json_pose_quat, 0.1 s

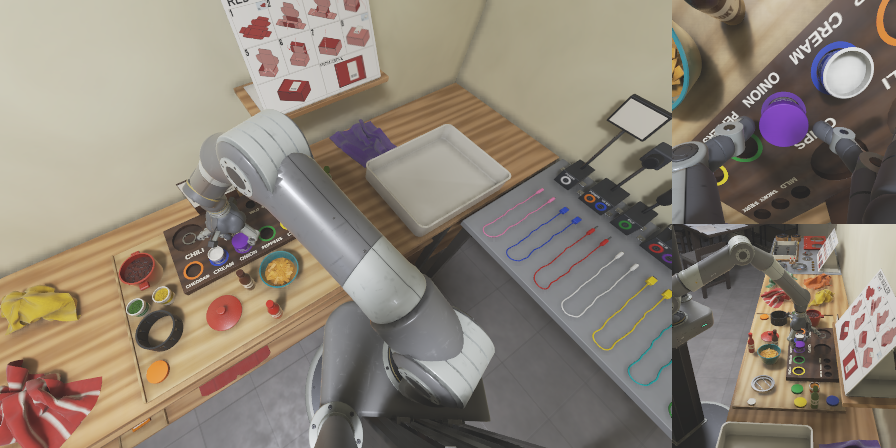R 428 505 88, 0 0 -100, 19 98 0, 67, tips 0 -46 176, 30 124 158, 0 44 178, -30 124 158. Base. Camera 7 160 922, 51 2 -86, 4 -100 0
{"arm": {"position": [0.428, 0.505, 0.088], "rotation": [0.001, 0.096, 0.995, -0.001], "gripper": 0.067, "thumb": [0.000, -0.046, 0.176], "index": [0.030, 0.124, 0.158], "middle": [0.000, 0.044, 0.178], "ring": [-0.030, 0.124, 0.158]}, "base": [0.000, 0.000, 0.000]}

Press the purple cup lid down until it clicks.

{"arm": {"position": [0.427, 0.503, 0.099], "thumb": [0.000, -0.047, 0.176], "index": [0.030, 0.124, 0.157], "ring": [-0.030, 0.124, 0.157]}}
